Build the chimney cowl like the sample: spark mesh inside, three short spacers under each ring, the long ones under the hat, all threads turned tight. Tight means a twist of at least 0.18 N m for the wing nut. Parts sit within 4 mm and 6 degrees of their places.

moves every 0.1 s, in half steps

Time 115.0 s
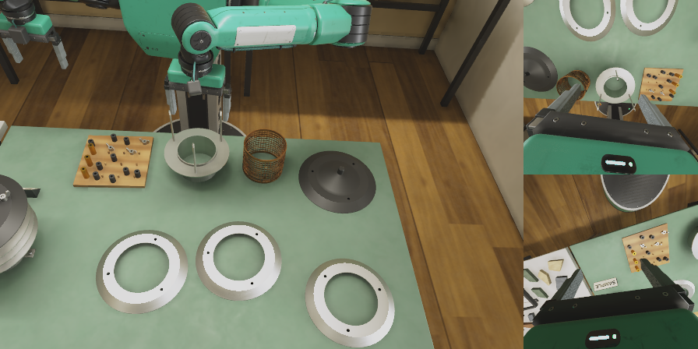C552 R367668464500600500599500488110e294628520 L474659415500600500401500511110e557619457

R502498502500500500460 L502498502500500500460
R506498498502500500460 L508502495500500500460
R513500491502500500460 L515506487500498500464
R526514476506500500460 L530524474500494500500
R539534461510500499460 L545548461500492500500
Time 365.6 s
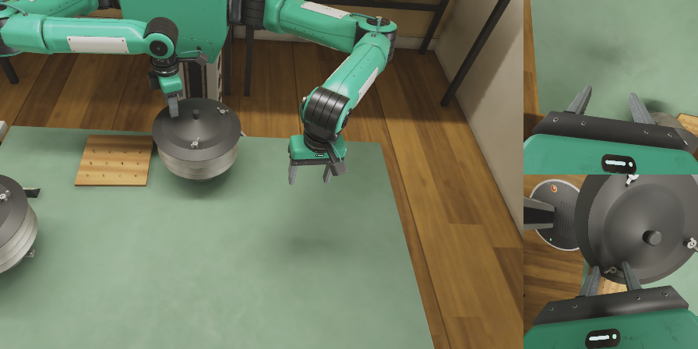C552 R452688449500600499549500413042e358638455 L538678386500600500401500489070e580637469

R498498504500386498500
R498500502498386500500
R498500502498386500500e504514498
R498498502500386500500
R498498502500388500500
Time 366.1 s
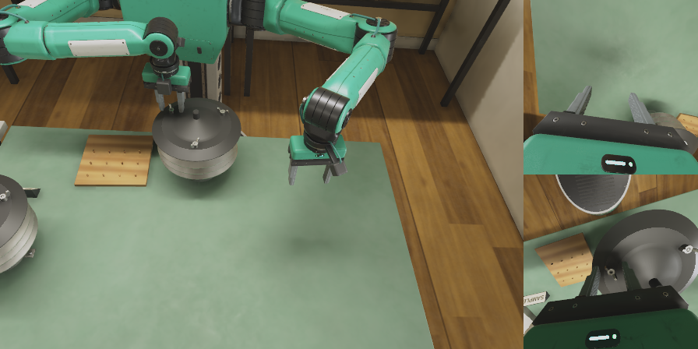C552 R452688449500600500600500492042e359644454 L539678386500600500401500489070e580638468

R498498502498386500500
R498498502498386500500
R498498502498386500500
R498500502500394498500
R498500502500434500500
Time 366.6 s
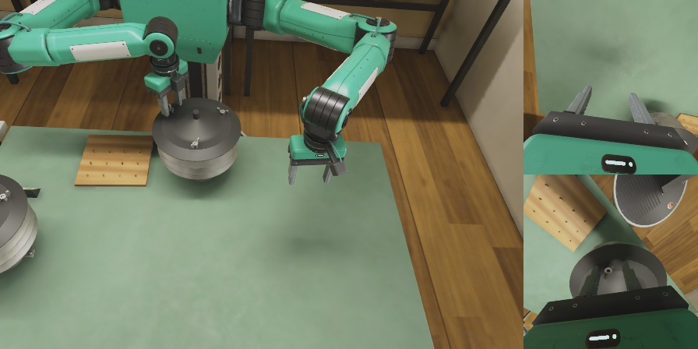C552 R452688449501600500546500589042e359649453 L538678386500600500401500489070e580638468

R498498502498478500500
hold
hold
R500504496500500500488
R499508492500500500460
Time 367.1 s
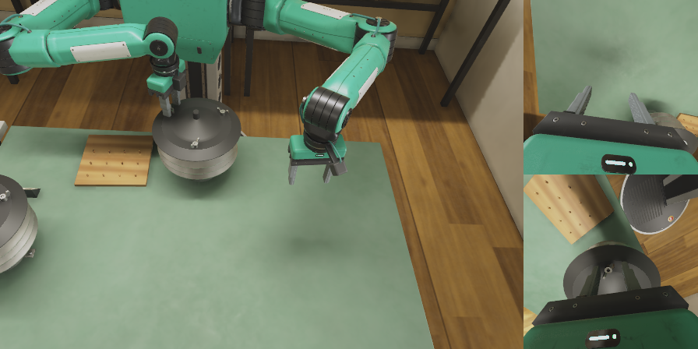C552 R452688448500600499537501593030e360650453 L538678386500600500401500489070e580638468

R500506494500500500470
hold
hold
R500502502500508500500
R500502502500548500500e502494500
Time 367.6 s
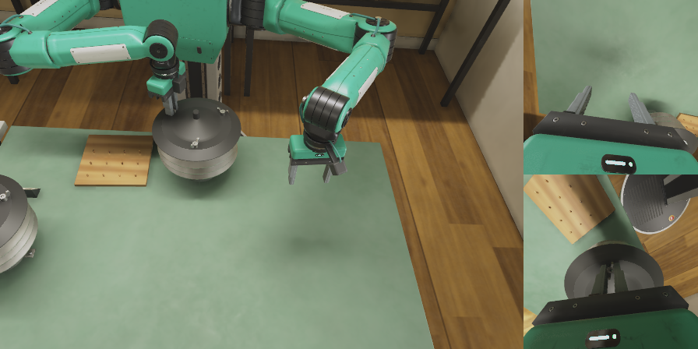C552 R452689447500600500538500593012e360650453 L538678386500600500401500489070e580638468

R500502502502592500500
R500502502502610500500
R500502502502614500500
R500502502502616500500e500484502
R500502502502616500500
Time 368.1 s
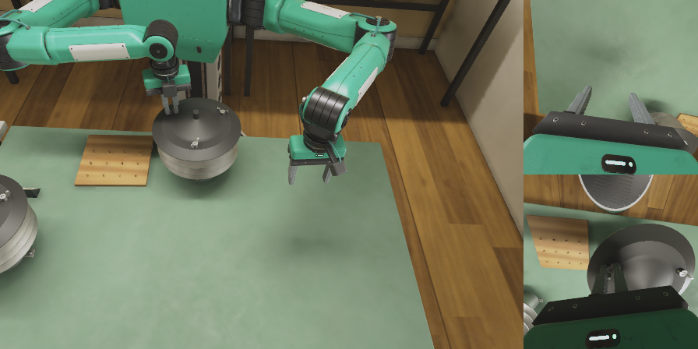C552 R452689447500600500596500530012e359646454 L538678386500600500401500489070e580637468

R502502502502616500500
R502500502502614500500
R502500502500616500500
R502500502500616500500e498478504
R502500502500618498500
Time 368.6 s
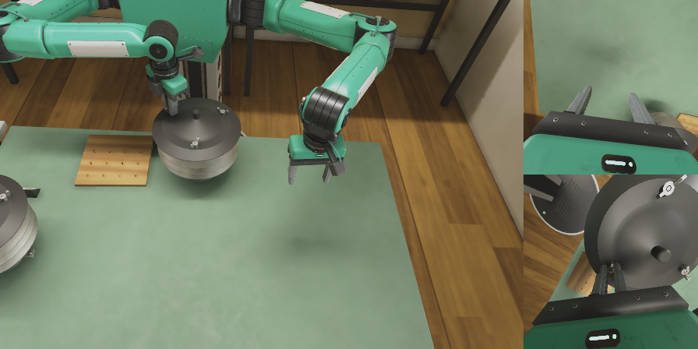C552 R452689447500600500562500422012e359641454 L538678386500600500401500489070e580638468

R502500502500616500500
R502500502500616500500
R502500502500614498500
R504500502500614498500
R504500500500614500500e502474506
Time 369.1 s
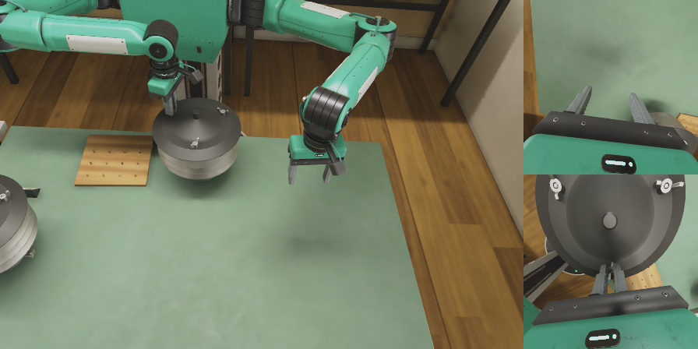C552 R452689448500600500460500408012e359635456 L538678386500600500401500489070e580638468

R502500500500616500500
R502500500500616500500
R502500500500616500500
R502500500500614500500
R502500500500616500500
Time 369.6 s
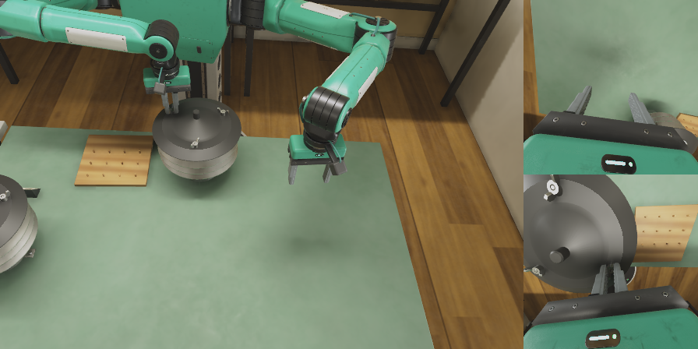C552 R452689448500600500400500492012e359628458 L538678386500600500401500489070e580638468

R502500500500618500500e505466510
R502500500500614500500
R502500500500614500500
R500500500502616500500
R500500502502608500500
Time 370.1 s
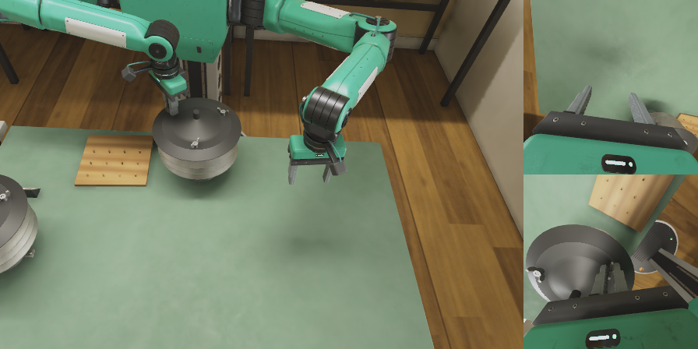C552 R452689447500600500446500584012e360619461 L538678386500600500401500489070e580638468

R500500502500568500500
R500500502500524500522
hold
hold
hold
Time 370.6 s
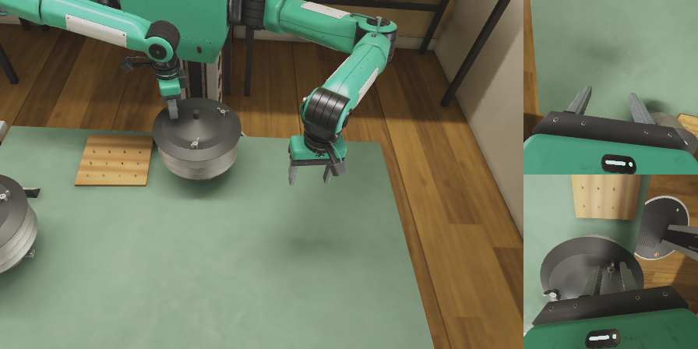C552 R452689447500600500474500597034e361616462 L539678385500600500401500489070e580638468

R498498502500492500512
R498492502500452500500
R498488502498408500500
R498492502498388498500
R498498502500382498500
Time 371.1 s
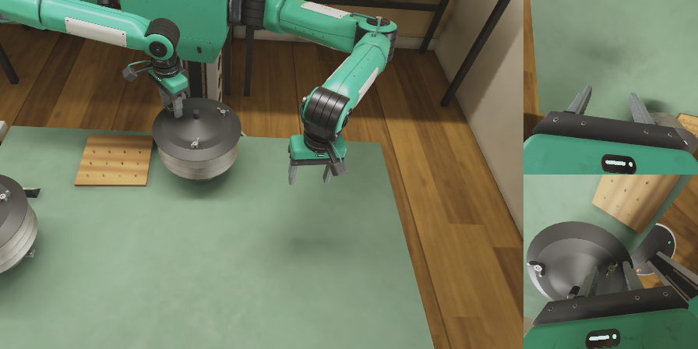C552 R452688447500600500425500566046e360621460 L538678386500600500401500489070e580637468

R496498502498382498500e495530490
R498498502498382500500
R498498502498384500500
R498498502500382498500
R498498502500382498500
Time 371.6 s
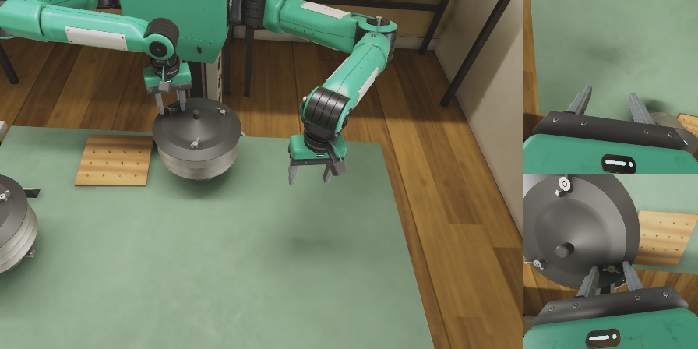C552 R452688447500600500408500461046e359630457 L539678386500600500401500489070e580638468

R498500502498384500500
R498500502498384500500
R498498502498384498500
R498498502498384498500e498520496
R498498502500384500500
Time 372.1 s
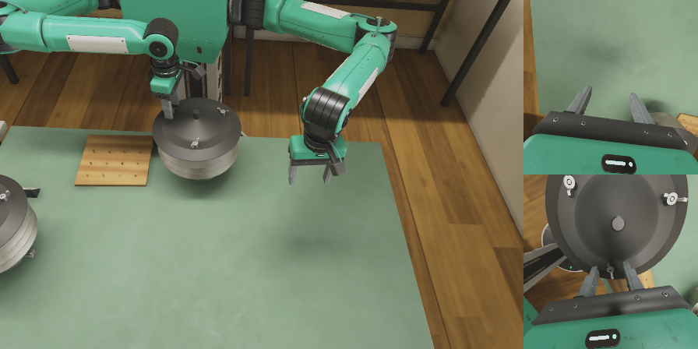C552 R452688447500600500483500401046e358637455 L538678386500600500401500489070e580638468

R498498502500384500500
R498500502498382498500
R498500502498382498500
R496498502498382500500
R498498502500382500500
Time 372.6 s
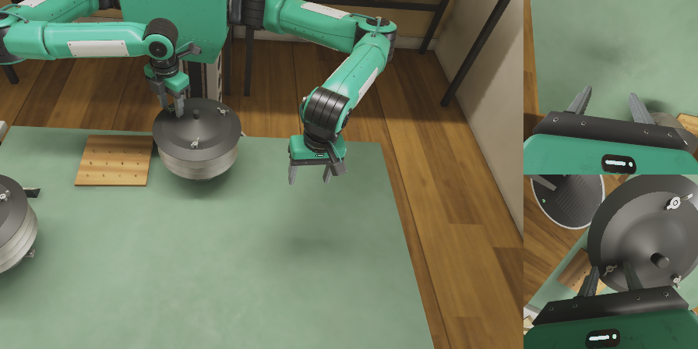C552 R452688447501600500587499451046e359643454 L538678386500600500401500489070e580638468

R498498502500384500500
R498498502498384500500e502512498
R498500502498382500500
R498498504498384500500
R498498502500384498500
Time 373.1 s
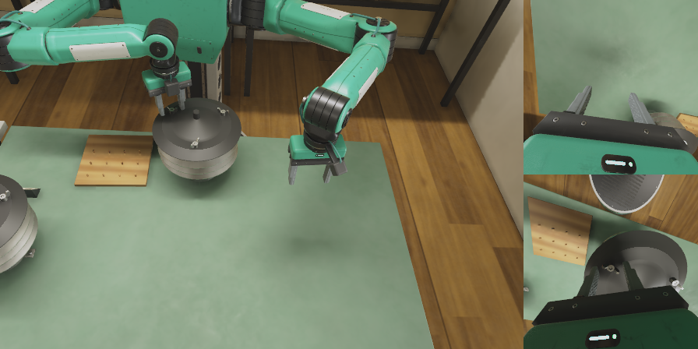C552 R452688447500600500583500556046e360648453 L538678386500600500401500489070e580638468

R498498502500384500500
R498500502498392500500
R500498502498432500500
R498498502500476500500
hold
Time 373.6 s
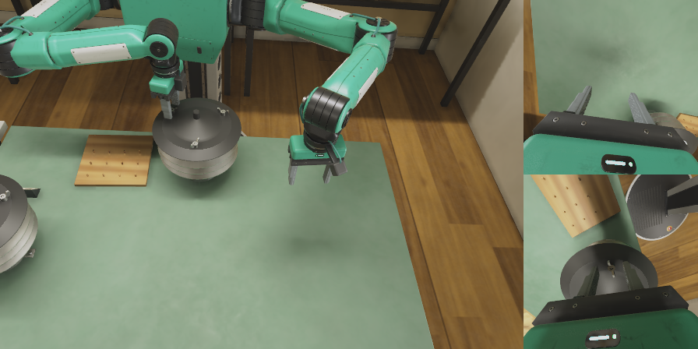C552 R452688447500600500522500597046e360651453 L538678386500600500401500489070e580638468

hold
R498504504500500500484
R498510506500500500460
R498506504500500500464
R498500502
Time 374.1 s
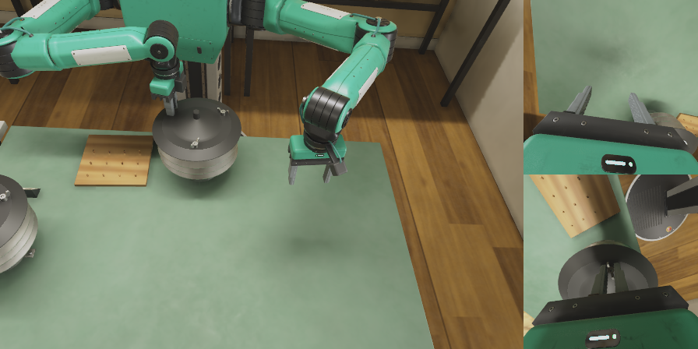C552 R452689448500600500522500598013e360652453 L538678386500600500401500489070e580638468

hold
R498500502498508500500
R498500502500550500500
R498500502500594500500
R498500502500614500500e494482502
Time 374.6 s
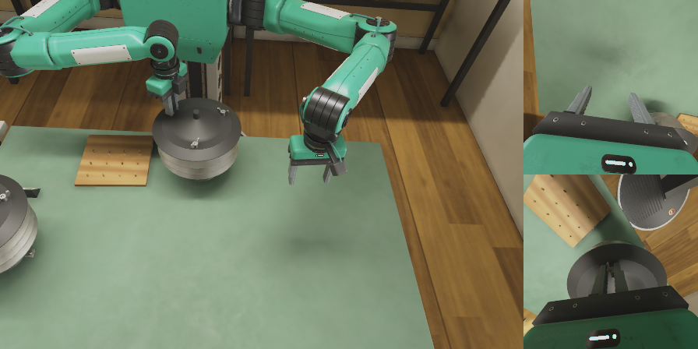C552 R452689448500600500556500583013e360650453 L538678386500600500401500489070e580638468

R500500502502618500500
R500500504502618500500
R500500504500616500500
R500500504500616500500
R500500504502618500500
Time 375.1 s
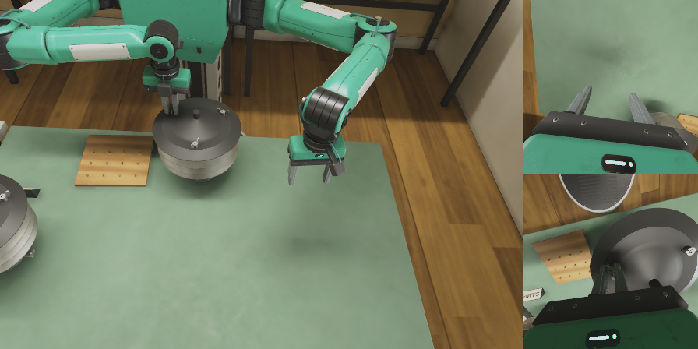C552 R452689447500600499599500486013e359646454 L538678385500600500401500489070e580638468

R500500504502618500500
R500500504500616500500
R502500504500616500500
R502500504500618500500e496478504
R502500504500618498500
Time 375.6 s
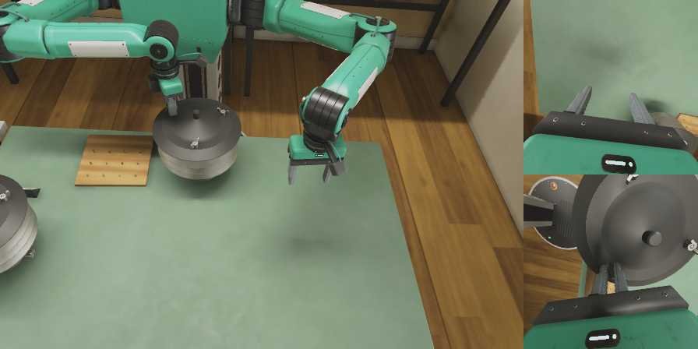C552 R452689447500600500531500405013e359641454 L538678386500600500401500489070e580638469

R502500504502618498500
R502500502502616500500
R500500502502616500500
R500500502500616500500
R500500504500618500500
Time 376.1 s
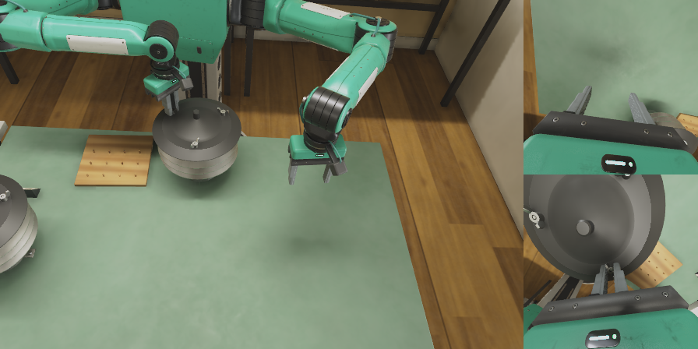C552 R452689447500600500429500430012e359635456 L538678386500600500401500489070e580638469

R500502504500618500500e502472506
R500502504502618500500
R502502504502616500500
R502502504502618500500
R502502504502618500500
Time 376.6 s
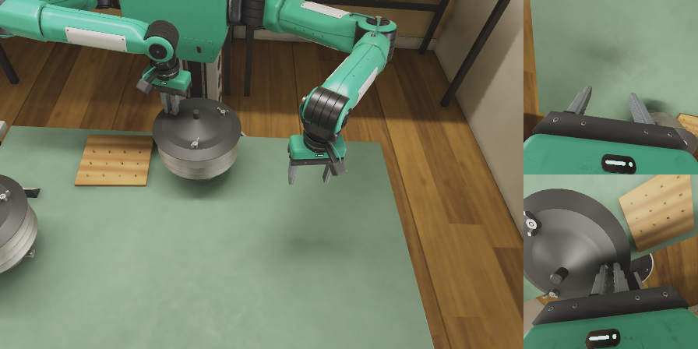C552 R452689447500600500406500535012e359627458 L538678386500600500401500489070e580638468

R502502504500616500500
R502502504500616500500e509466511
R502502504502608500500
R502502504502568500500
R502502504500524500522
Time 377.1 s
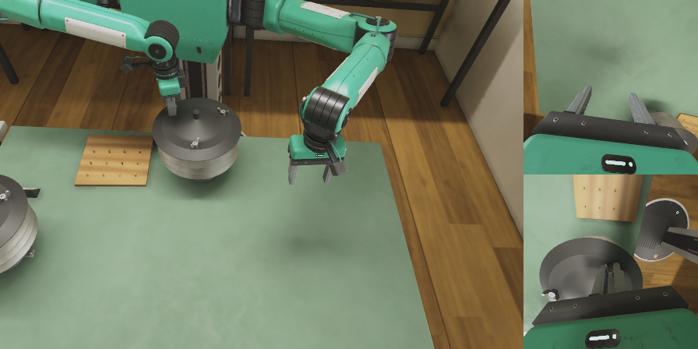C552 R452689447500600500471500596012e360619461 L538678386500600500401500489070e580638468

hold
hold
hold
R498496504500490498512
R498492502500450498500
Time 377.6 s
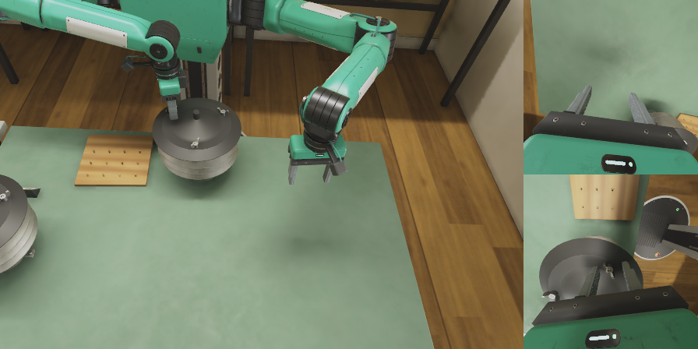C552 R452689448500600499473501596046e360619461 L538678386500600500401500489070e580638468

R500490500500408500500
R498492500500390500500
R498496502498384500500
R498498502498384498500
R498498504498384498500
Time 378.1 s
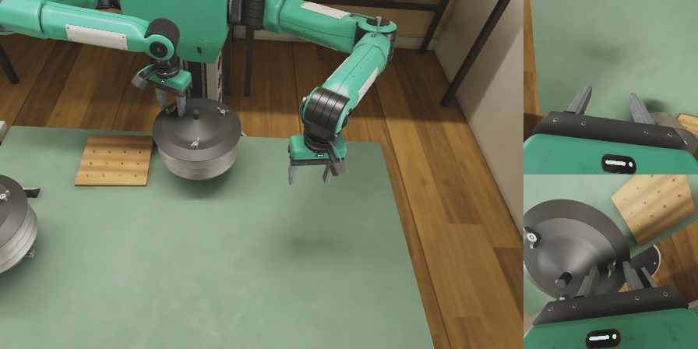C552 R452688447500600500409500540046e359627458 L538678386500600500401500489070e580638468

R496500502498386500500
R498500502498386500500
R500498502500384498500e500522494
R498498502500384500500
R496498502498386500500
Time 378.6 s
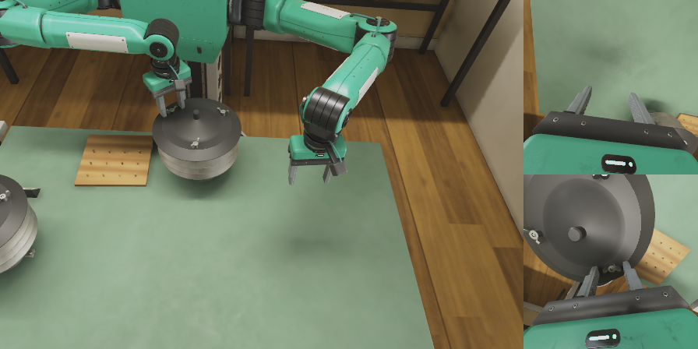C552 R452688448500600500430500429046e359634456 L538678386500600500401500489070e580638468

R498498502498386498500
R498498502500386498500
R498500502500384500500
R498500502498386500500
R498498502498386498500
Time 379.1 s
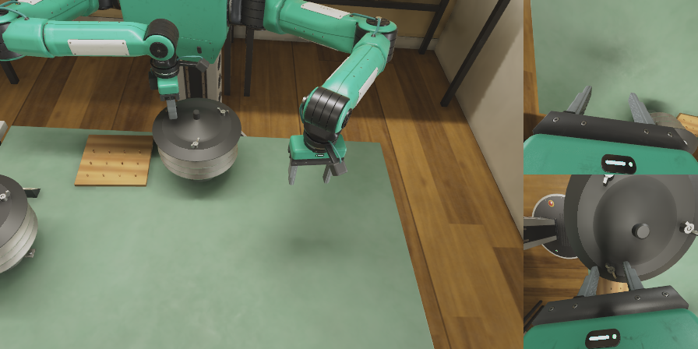C552 R452688447500600500531500405046e359641454 L538678386500600500401500489070e580638468

R498498502500386498500
R498498502498384500500
R498500502498384500500e504512498
R498500504498384500500
R498498502498386500500
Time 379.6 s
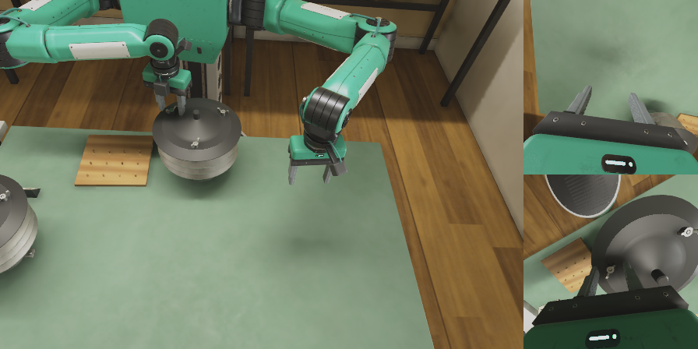C552 R452688448500600499599500484046e359646454 L539678386500600500401500489070e580638468

R498498502500386500500
R498498502500384500500
R498498502498384500500
R498498502498384500500
R498498502500394500500
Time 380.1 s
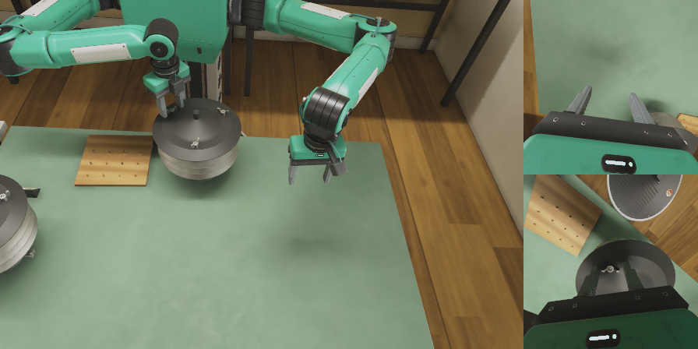C552 R452688448500600500559500581046e360650453 L538678386500600500401500489070e580638468

R498500502500436500500
R498500502500478500500
hold
hold
R498502502500500500484
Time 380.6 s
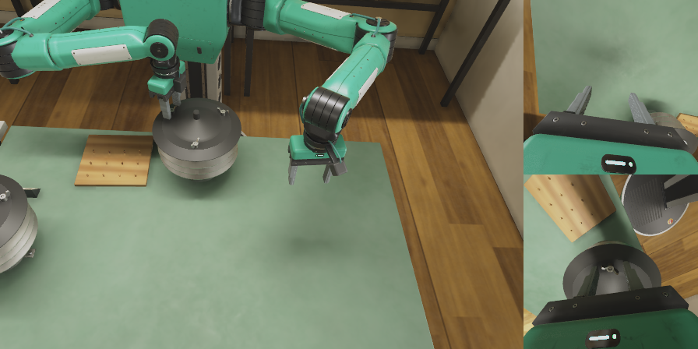C552 R452688447500600500534500594046e360652453 L538678386500600500401500489070e580638468

R498504500500500498460
R498504500500500498468
R498502502500500500500
hold
R498502502500508500500
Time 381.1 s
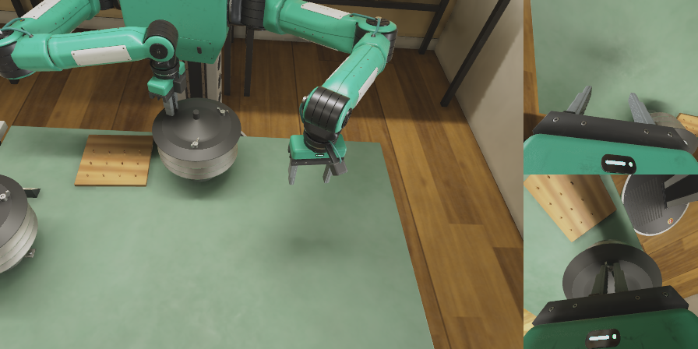C552 R452689447500600500534500594012e360652453 L538678386500600500401500489070e580638468

R498502502500548500500
R498502502500592500500
R498502504500614502500e496482502
R498502504502618502500
R500502504502616500500
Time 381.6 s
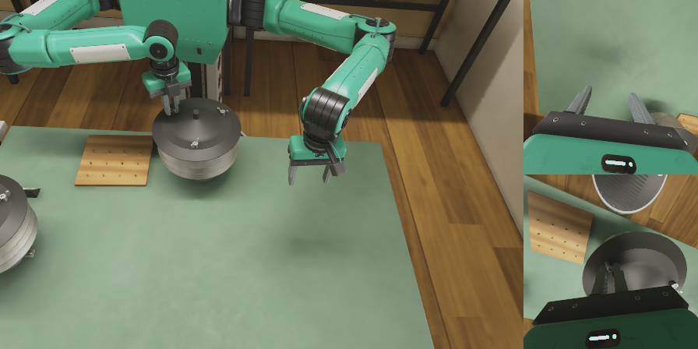C552 R452689447500600499591500542012e360648453 L538678385500600500401500489070e580638468

R500502504502614500500
R500502506502614500500
R502502506502616500500
R502502506502616500500
R502502504502618500500
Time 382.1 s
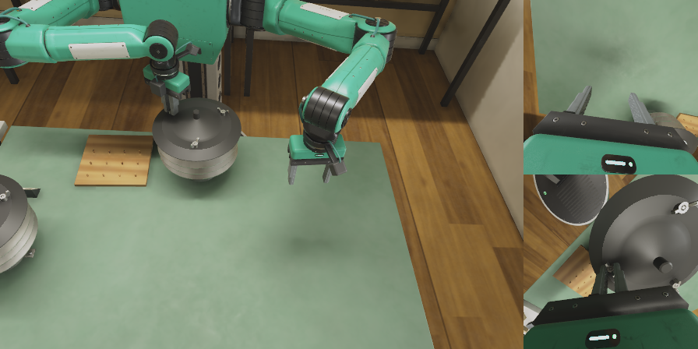C552 R452689447500600500580500439012e359645454 L538678386500600500401500489070e580638468

R502502502500618498500
R504502502500618498500
R504502502500616500500
R504502502500616500500
R504502500500618498500
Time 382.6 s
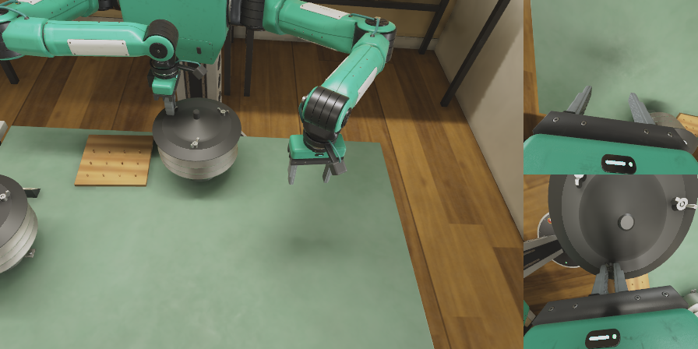C552 R451689448499600500483500401012e359640455 L538678386500600500401500489070e580638468

R504502500500618498500e496476504
R504502498500616498500
R504502498500618500500
R504502498500616500500
R502502498500616500500
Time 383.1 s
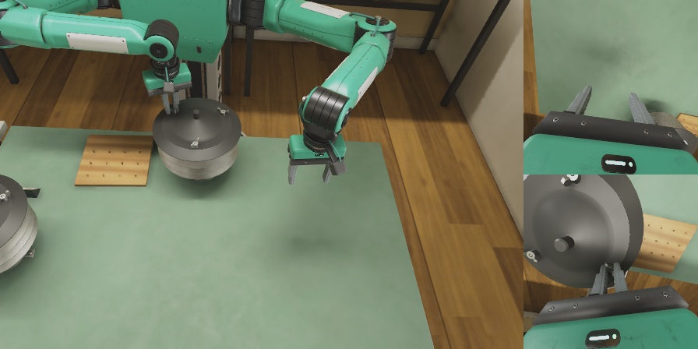C552 R452689448499600500405499470012e359633456 L538678386500600500401500489070e580638468

R502502498500616498500
R502502498500618500500
R502502498500618500500
R500502500500616500500
R500502500500616500500e505466510
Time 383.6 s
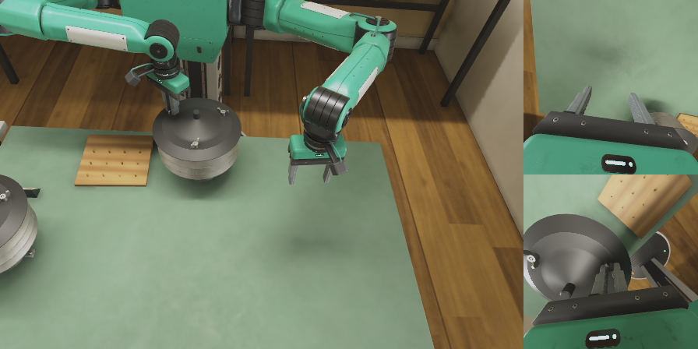C552 R452689448500600500430500571012e359626458 L538678386500600500401500489070e580638468

R500502500500610500500
R500502500500570500500
R498502502500524500522
hold
hold
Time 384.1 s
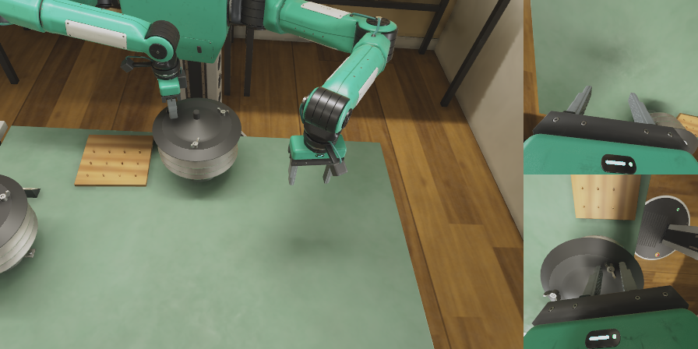C552 R452690447500600500474500597034e360621460 L539678385500600500401500489070e580637468

hold
R498498502500492500512
R498492502500452500500
R498490502500408500500
R498492502498388498500
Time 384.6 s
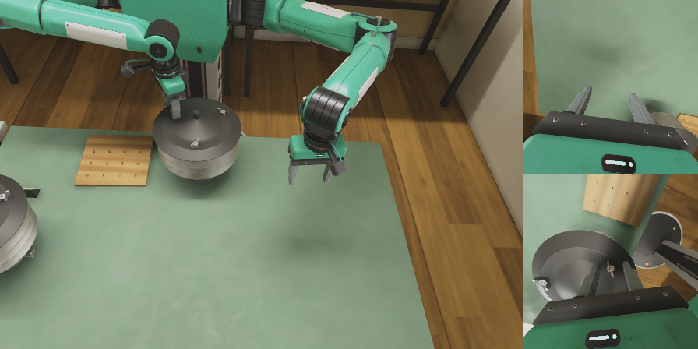C552 R452689447500600500451500587046e360624459 L538678386500600500401500489070e580637468

R498496502498382498500
R498498502498382500500
R498498502498382500500
R498498502500384500500
R498500502500384498500
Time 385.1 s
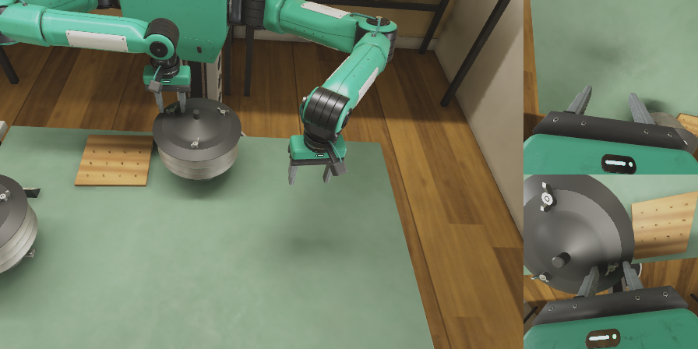C552 R452688447500600500401500483046e359633456 L538678386500600500401500489070e580637468

R498500502498384498500
R498498502498384498500
R498498502498384500500e502518496
R498498502498384500500
R498498502500384500500
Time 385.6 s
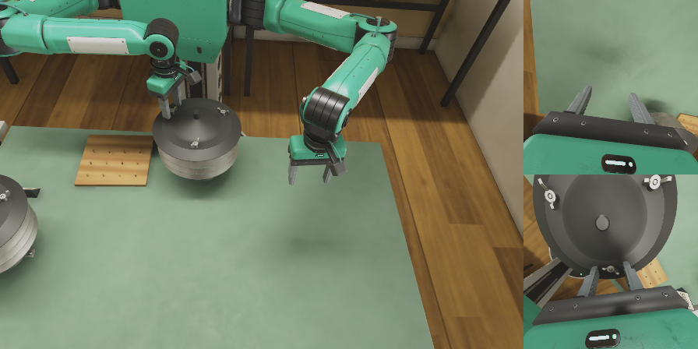C552 R452688447500600499471499404046e359639455 L538678386500600500401500489070e580638469

R498500502500382500500
R498500502498384498500
R498498502498382498500
R498498502498382500500
R498498502500382500500
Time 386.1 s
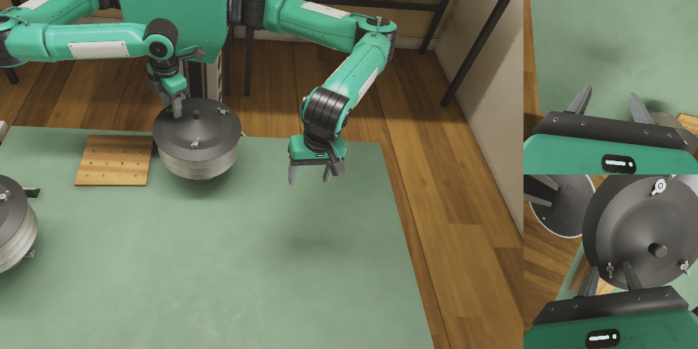C552 R452688447500600499574499432046e359645454 L538678386500600500401500489070e580638468

R498498502500384500500
R498500502498382500500
R498500502498382500500
R498498502500384500500e504512498
R498498502500384500500
